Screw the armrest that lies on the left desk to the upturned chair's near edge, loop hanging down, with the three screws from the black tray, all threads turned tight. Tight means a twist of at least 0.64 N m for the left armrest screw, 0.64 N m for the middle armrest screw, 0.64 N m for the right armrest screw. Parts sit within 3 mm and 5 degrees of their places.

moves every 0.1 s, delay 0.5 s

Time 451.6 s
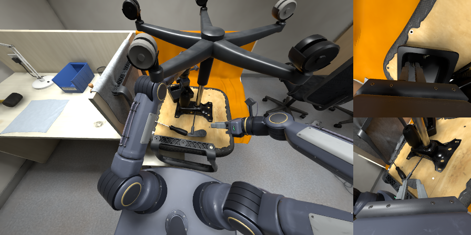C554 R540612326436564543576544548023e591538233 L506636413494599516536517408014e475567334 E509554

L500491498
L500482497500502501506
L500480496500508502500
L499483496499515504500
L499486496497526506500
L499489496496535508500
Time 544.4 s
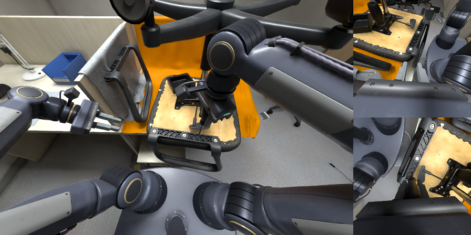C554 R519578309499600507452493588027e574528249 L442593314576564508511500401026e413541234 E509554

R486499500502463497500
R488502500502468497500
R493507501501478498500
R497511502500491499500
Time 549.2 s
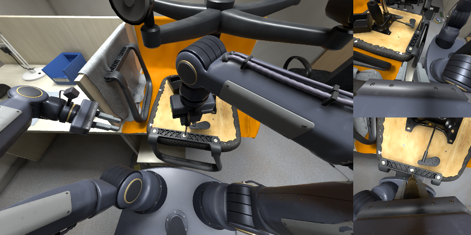C554 R507583311498599512600502497027e564526250 L442593314576565508511500401026e413541235 E509554

R500503499499560507500
R499503500499555506500
R500503500499536504500
hold
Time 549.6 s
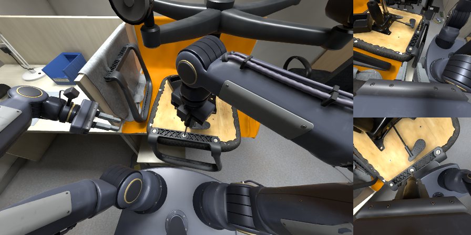C554 R507583311498599511561510421027e563526248 L442593314576565508511500401026e413541235 E509554

hold
hold
R503500501500501500500
hold
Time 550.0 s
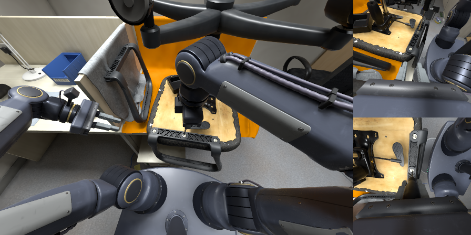C554 R507583310499599511491511401027e561526247 L442594314576565508511500401026e413541235 E509554

R502499500
R501499500501496498500
R501498500501475496500
R502499501501454494500
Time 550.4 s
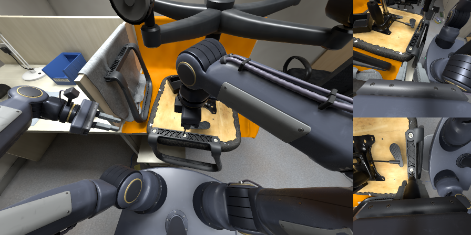C554 R507584310497599511489510401027e562526247 L442594314576565508511500401026e413541234 E509554

R502499500502444493500
R502500500502442493500
R502500499502442492500
R502500501501441492500e498500501
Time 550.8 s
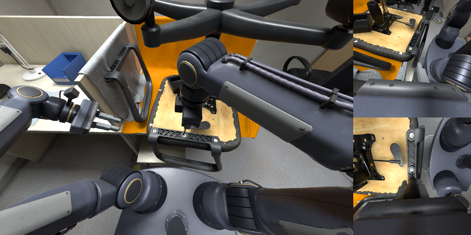C554 R507584310497599511505511401027e562526247 L442594314576565508511500401026e413541234 E509554

R503500501501442492500
R502500500502442492500
R502500500503442492500
R503500501503445493500
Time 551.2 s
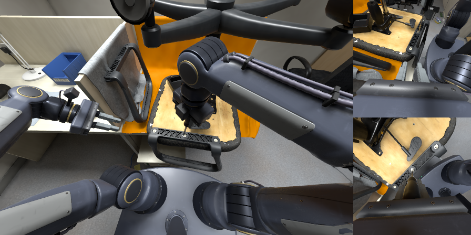C554 R507583311497599511579510440027e564526249 L442594314576565508511500401026e413541234 E509554

R501500502502459494500
R501500502502473496500
R500500501502480497500
R500500501502481498500
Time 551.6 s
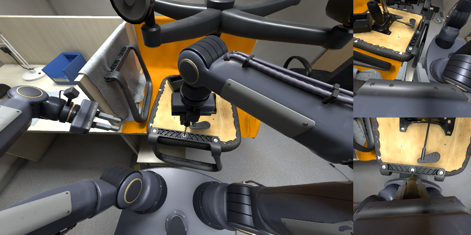C554 R507583311497599510597501524027e565526250 L442593314576565508511500401026e413541234 E509554

R499500500502481498500
R501500501502478499500
R500500501502464497500
R499500501502450495500
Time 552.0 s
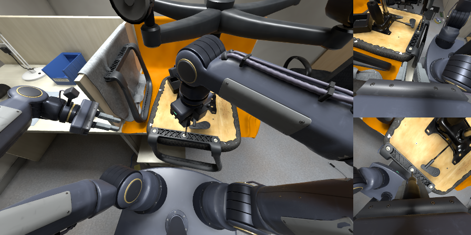C554 R507583311498600510574495567027e564526251 L442593314576565508511500401026e413541234 E509554

R499500501502443495500e500500499
R499500500502441495500
R499500500502441495500
R499500500501442495500
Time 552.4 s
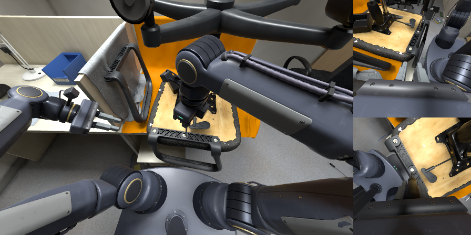C554 R507583311499599510542491590027e565526252 L442593314576565508511500401026e413541234 E509554

R499500499501443495500
R499499498501441495500
R502499497501442495500
R501500499500446495500
